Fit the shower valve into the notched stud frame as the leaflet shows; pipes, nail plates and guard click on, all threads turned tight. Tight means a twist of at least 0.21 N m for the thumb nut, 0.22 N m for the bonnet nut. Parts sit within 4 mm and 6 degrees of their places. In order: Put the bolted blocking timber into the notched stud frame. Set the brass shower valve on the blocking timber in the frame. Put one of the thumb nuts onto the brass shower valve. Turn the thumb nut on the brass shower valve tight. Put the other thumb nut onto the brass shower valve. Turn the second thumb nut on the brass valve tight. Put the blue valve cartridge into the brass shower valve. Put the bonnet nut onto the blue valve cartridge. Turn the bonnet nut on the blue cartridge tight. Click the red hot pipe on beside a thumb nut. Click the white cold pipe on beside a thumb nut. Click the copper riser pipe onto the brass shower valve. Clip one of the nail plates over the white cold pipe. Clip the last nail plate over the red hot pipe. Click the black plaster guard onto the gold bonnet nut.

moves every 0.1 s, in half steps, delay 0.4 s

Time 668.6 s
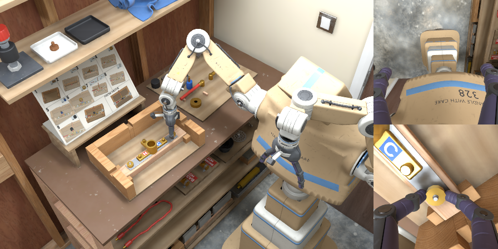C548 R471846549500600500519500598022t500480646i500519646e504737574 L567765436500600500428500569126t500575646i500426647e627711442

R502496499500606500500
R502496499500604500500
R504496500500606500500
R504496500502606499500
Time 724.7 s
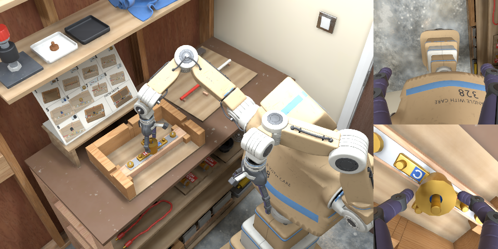C548 R449837528500600500497500400064t500459646i500540646e492743555 L541765416500600500441500581126t500575646i500426647e601711412

R504496500500392500500
R503496501500394500500
R502498499500396500500
R502496499498394501500
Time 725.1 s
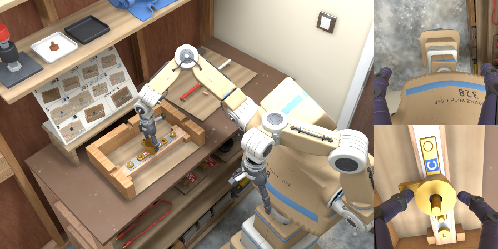C548 R449837529500600500568500427064t500459646i500540646e493739552 L541765416500600500441500581126t500575646i500426647e601711412

R504496500498394501500
R504496500500392500500e500494491
R504496498501394502500
R502496499500394500500e497502499
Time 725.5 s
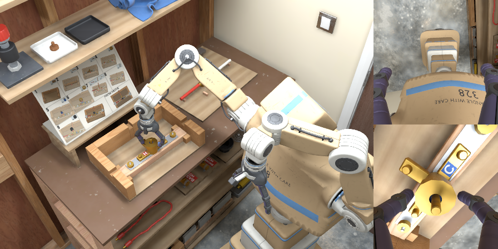C548 R449837528501600500600499496064t500459646i500540646e493736548 L541765416500600500441500581126t500575646i500426647e601711412

R503496501500392500500
R503498501498394501500e496504502
R504496500498394501500
R504496498500398500500e496504502
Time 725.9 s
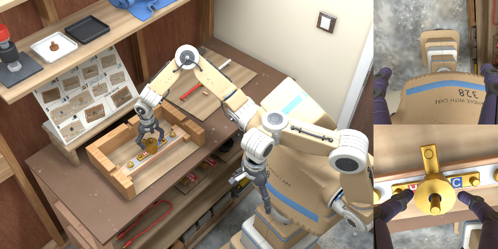C548 R449837528500600501573500568064t500459646i500540646e493735547 L541765416500600500441500581126t500575646i500426647e601711412

R504494498500424500500
R502494499500454500500
R503494501500478500500
hold
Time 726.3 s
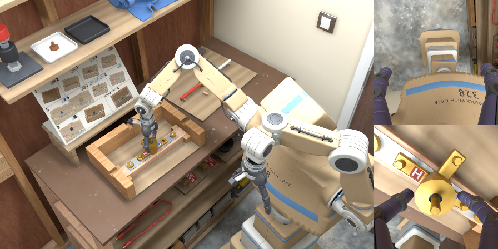C548 R449837529500600500504500600064t500459646i500540646e493734547 L541765416500600500441500581126t500575646i500426647e601711412

hold
hold
Rt500505500i500495500
hold
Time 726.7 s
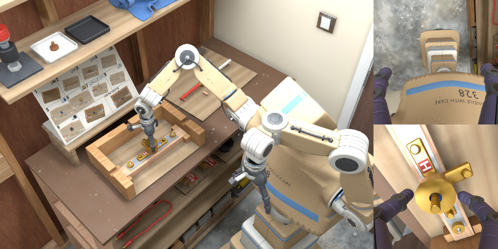C548 R449837529500600500473500596064t500459646i500540646e494734546 L541765416500600500441500581126t500575646i500426647e601710412

Rt500505500i500495500
Rt500505500i500495500
Rt500501500i500495500
Rt500503500
Rt500512497i500483496
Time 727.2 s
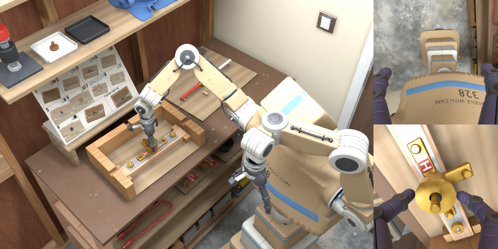C548 R449837528500600500474500596057t500463646i500537646e494734546 L541765416500600500441500581126t500575646i500426647e601710412

Rt500521495i500471492
R503496501500524500500t500523493i500467489
R503496501501566502500t500524493i500467489
R502496499501598502500
R503496501500608500500
R503496501500608500500
R503496501502608499500
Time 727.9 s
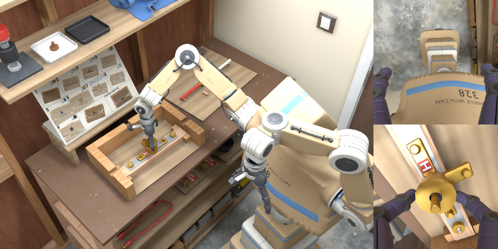C548 R449837529501600500486500599051t500466646i500533646e493735548 L541765416500600500441500581126t500575646i500426647e601710412

R503496501502612499500
R503496501501610502500
R503496501501610502500
R505496502500610500500
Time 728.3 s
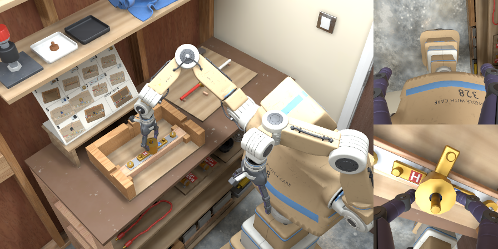C548 R449837528500600500560500580051t500466646i500533646e493739551 L541765416500600500441500581126t500575646i500426647e601711412

R504496500502610499500
R504496500502608499500
R505496502500610500500
R505496502500610500500
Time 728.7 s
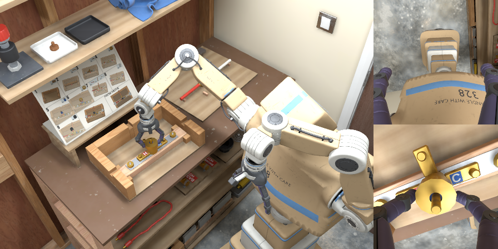C548 R449837528500600500599500512051t500466646i500533646e492742555 L541765416500600500441500581126t500575646i500426647e601710412

R505496502500608500500
R504496500500612500500
R504496500500610500500
R506496499502606499500e496504495
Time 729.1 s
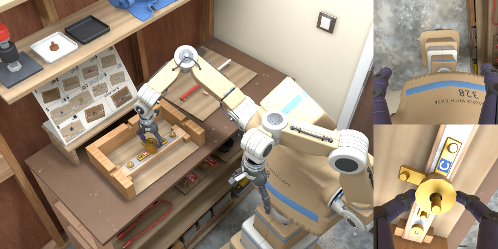C548 R449837528500600500578500437051t500466646i500533646e491746557 L541765416500600500441500581126t500575646i500426647e601710412

R506496499502608499500
R506496499500610500500e498500496
R504496500500610500500e498496496
R506496499500610500500
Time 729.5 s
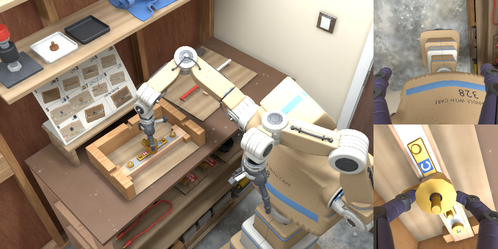C548 R448837529500600500508500400051t500466646i500533646e491748558 L541765416500600500441500581126t500575646i500426647e601711412

R506496499500610500500e498498496
R504496500500608500500
R504496498500610500500
R504496498500612500500
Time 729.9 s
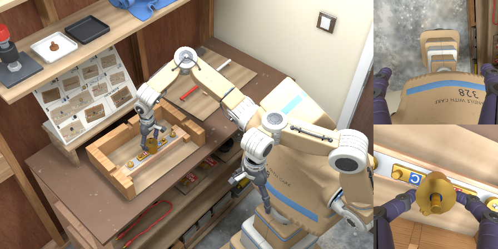C548 R449837529500600500434500425051t500466646i500534646e491749558 L541765416500600500441500581126t500575646i500426647e602710412

R504496498500586500500
R504496498500540500500
R504496498500510500500
hold
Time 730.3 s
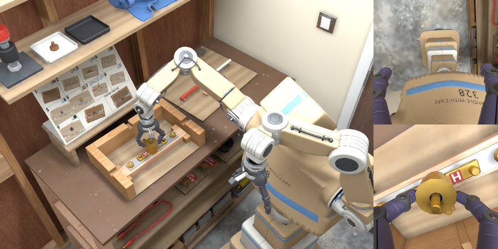C548 R449837529500600500400500496051t500466646i500533646e490750559 L541765416500600500441500581126t500575646i500426647e601711412

hold
hold
hold
R504494498
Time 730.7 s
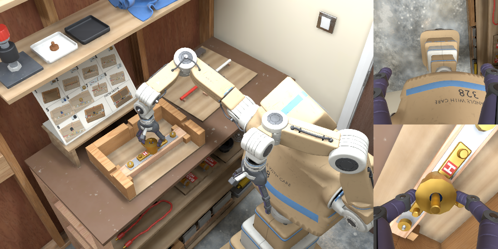C548 R449837529500600500403500524051t500466646i500533646e490751559 L541765416500600500441500581126t500575646i500426647e601711412

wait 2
Rt500512497i500482496
Rt500501500i500499500
Rt500498500i500502500
Rt500496500i500504500
R504496500t500495500i500505500
Rt500495500
Rt500497500
Ri500501500
R504496498500478500500
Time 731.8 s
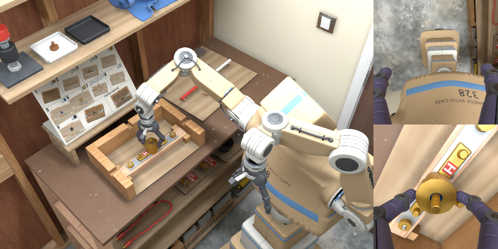C548 R449837528500600500403500524057t500463646i500537646e490751559 L541765416500600500441500581126t500575646i500426647e601711412

R504496498500436500500
R504496500500404500500
R503498501500392500500
R502496499498392501500
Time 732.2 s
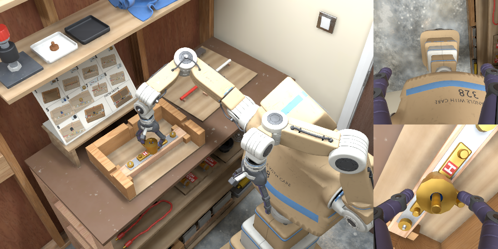C548 R449837529500600500402500522064t500459646i500540646e490750559 L541765416500600500441500581126t500575646i500426647e601711412

R502496499498394501500
R504496500500394500500
R504496500500392500500
R504496500500392500500
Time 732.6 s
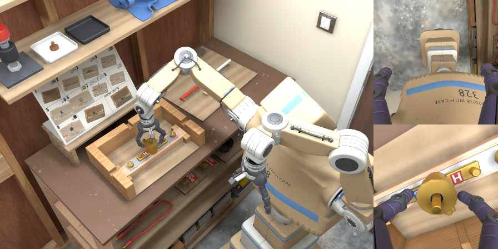C548 R449837528500600500411500455064t500459646i500540646e491748558 L541765416500600500441500581126t500575646i500426647e601711412

R503496501500392500500
R503496501500392500500e502478481
R502496499500394500500
R504496498500390500500
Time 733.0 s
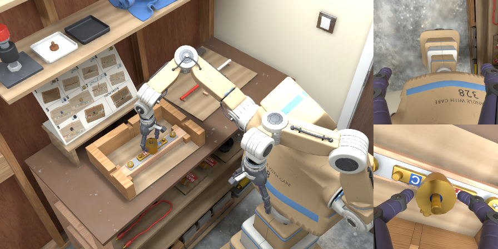C548 R449837528500600500468500405064t500459646i500540646e492744556 L541765416500600500441500581126t500575646i500426647e601711412

R504496500498392501500
R504496500498394501500
R504496500500392500500
R504498498500392500500
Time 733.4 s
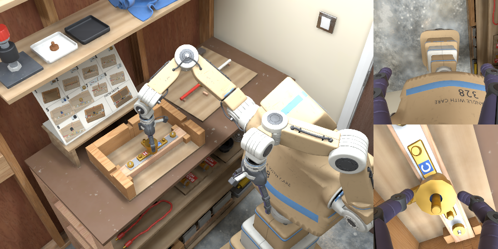C548 R449837528501600500546500411064t500459646i500540646e492740552 L541765416500600500441500581126t500575646i500426647e601711412

R502496499500394500500
R503496501498394501500
R503496501498394501500e499494494
R503496501499392503500
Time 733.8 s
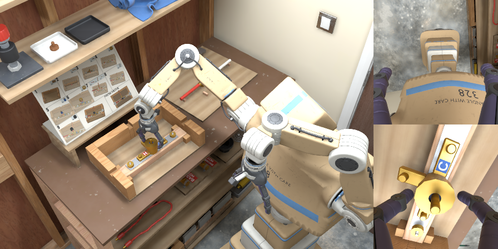C548 R449837529501600500595500470064t500459646i500540646e493737549 L541765416500600500441500581126t500575646i500426647e601711412

R503496501501392502500e497502499
R504496498500394500500
R504496498500392500500e497504499
R504496498500394500500
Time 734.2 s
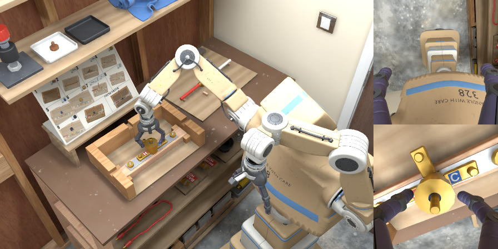C548 R449837528500600500589500546064t500459646i500540646e494734547 L541765416500600500441500581126t500575646i500426647e601710412

R504498498500394500500e496504502
R503496501500412500500
R501496502498438501500
R503496501500466500500
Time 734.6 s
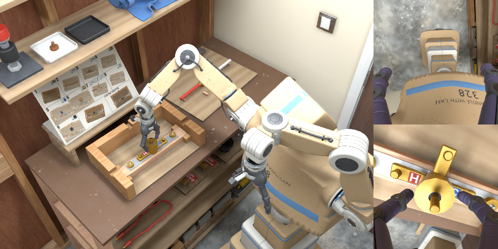C548 R449837528500600500529500596064t500459646i500540646e494734546 L541765416500600500441500581126t500575646i500426647e601711412

R504496498500486500500
hold
hold
hold
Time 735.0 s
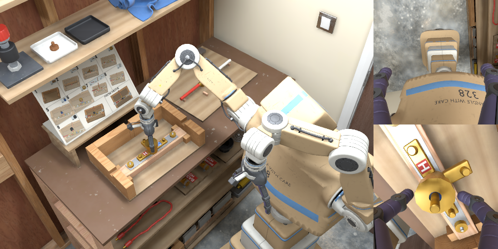C548 R449837529500600500474500597064t500459646i500540646e494734546 L541765416500600500441500581126t500575646i500426647e601710412

hold
R502496499t500505500i500495500
hold
Rt500505500i500495500
Rt500505500i500495500
Rt500501500i500499500
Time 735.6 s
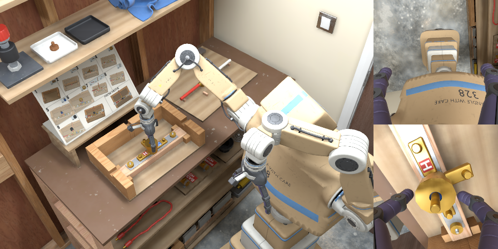C548 R449837529500600500471500596064t500459646i500540646e494734546 L541765416500600500441500581126t500575646i500426647e601710412

Rt500508499i500487498
Rt500517496i500475493
Rt500523494i500467489
R504496500500524500500i500468490
R502496499501566502500t500524494i500467490
R502496499501598502500
R502496499500610500500
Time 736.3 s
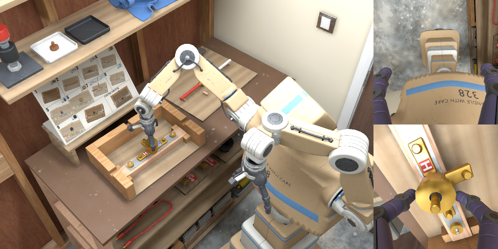C548 R449837529500600500471500596052t500465646i500534646e494734546 L541765416500600500441500581126t500575646i500426647e601710412

R503496501500610500500i500467489
R503496501500610500500
R503496501500612500500
R503496501502610499500
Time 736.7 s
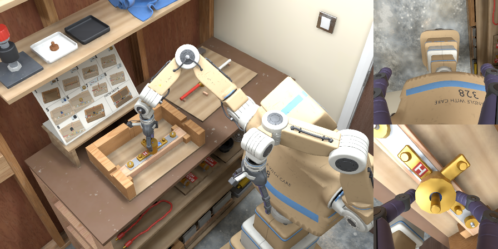C548 R449837528500600500522500598051t500466646i500534646e493736549 L541765416500600500441500581126t500575646i500426647e601710412

R503496501502610499500
R503496501502610499500
R505496502501610502500
R505496502500608500500
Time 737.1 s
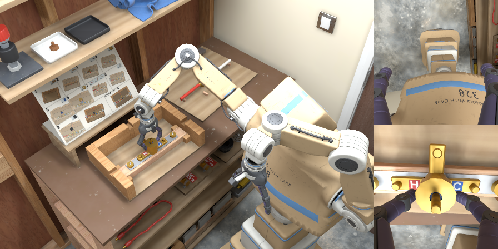C548 R449837528500600499586500551051t500466646i500534646e492740553 L541765416500600500441500581126t500575646i500426647e601710412

R505496502500610500500
R505496502502610499500
R505496502502608499500
R504496500500612500500
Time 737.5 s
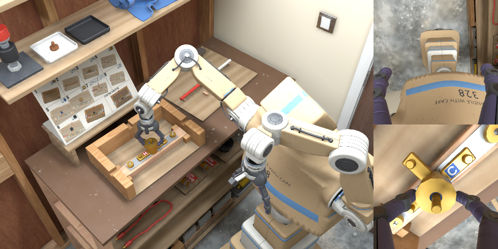C548 R449837528499600500597501474051t500466646i500534646e492744556 L541765416500600500441500581126t500575646i500426647e601710412

R504496500500612500500
R507496501499610498500
R506496499499610498500e497504497
R506496499500610500500
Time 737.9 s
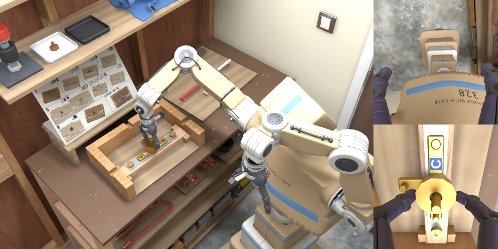C548 R448837528499600500548501412051t500466646i500534646e491747558 L541765416500600500441500581126t500575646i500426647e601710412

R506496499500608500500e499494494
R506496499500610500500
R506496499500610500500
R504496498500610500500e497502497
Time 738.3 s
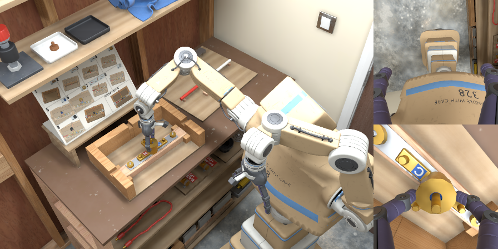C548 R448837529500600500470500405051t500466646i500534646e491749559 L541765416500600500441500581126t500575646i500426647e602711412

R504496498500610500500
R504496498500608500500
R504496498500586500500
R504496498500542500500
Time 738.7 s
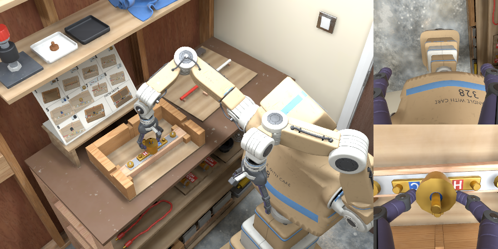C548 R449837529500600500410500456051t500466646i500534646e491749558 L541765416500600500441500581126t500575646i500426647e602711412

hold
hold
Rt500517496i500474493
Rt500506499i500491499
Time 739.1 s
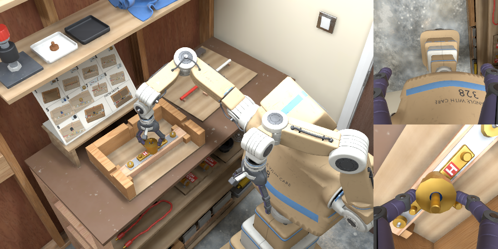C548 R449837529500600500403500522051t500466646i500534646e490750559 L541765416500600500441500581126t500575646i500426647e601711412

Rt500499500i500501500
Rt500497500i500503500
Rt500495500i500504500
Rt500495500i500504500
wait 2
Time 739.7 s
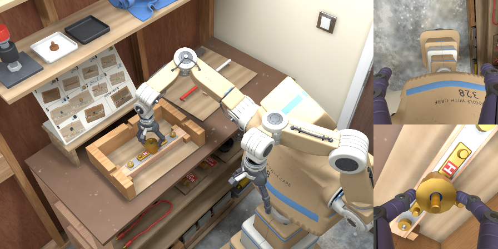C548 R449837529500600500403500523056t500464646i500536647e490750559 L541765416500600500441500581126t500575646i500426647e601711412

R504496500500494500500
R504496500500456500500
R502498499500414500500
R502498499498394501500
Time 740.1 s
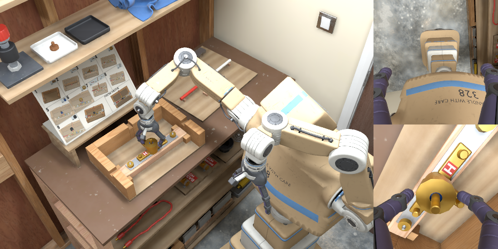C548 R449837529500600500403500523064t500459646i500540647e490750559 L541765416500600500441500581126t500575646i500426647e601711412

R504496500498390501500
R504494500500390500500
R503496501501390502500
R502496499500390500500
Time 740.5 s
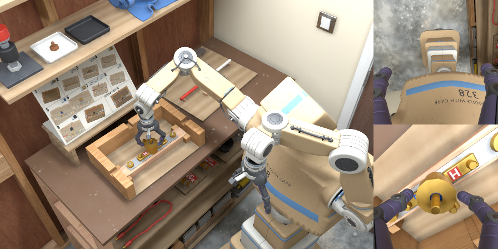C548 R449837529501600500404501472064t500459646i500540646e491749558 L541765416500600500441500581126t500575646i500426647e601711412

R504496498500388500500
R504496498500390500500
R504496500498388501500
R503496501500388500500e503480483
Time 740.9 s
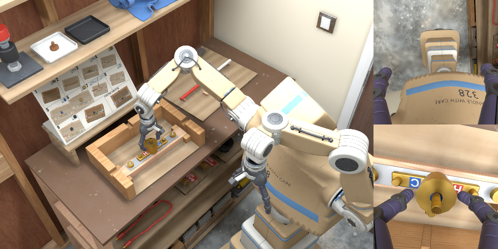C548 R449837529500600500454500411064t500459646i500540646e491745556 L541765416500600500441500581126t500575646i500426647e601711412

R503496501500388500500
R504496500500390500500
R504496498500390500500
R504498498500388500500
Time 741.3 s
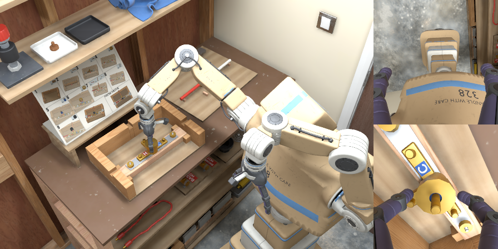C548 R449837529500600500532500405064t500459646i500540646e492741554 L541765416500600500441500581126t500575646i500426647e601711412

R503498501498390501500
R503496501498390501500
R504496500500390500500
R504496500501390502500e498492486
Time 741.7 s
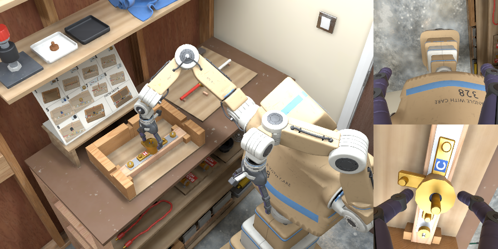C548 R449837528500600500591500459064t500459646i500540646e493738550 L541765416500600500441500581126t500575646i500426647e601711412

R502496499499392503500
R502496499500390500500e497502499
R504496498500390500500e495508504
R502496499500390500500
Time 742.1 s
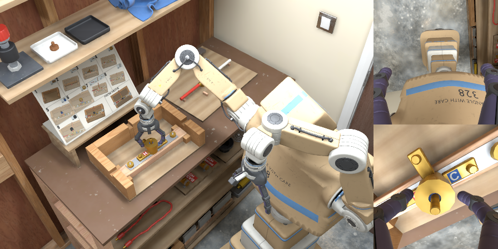C548 R449837529500600500593500537064t500459646i500540646e493735547 L541765416500600500441500581126t500575646i500426647e601711412

R503496501500388500500e499500498
R504496500500388500500e498504501
R504496498498390501500e498506505
R503496501500392500500
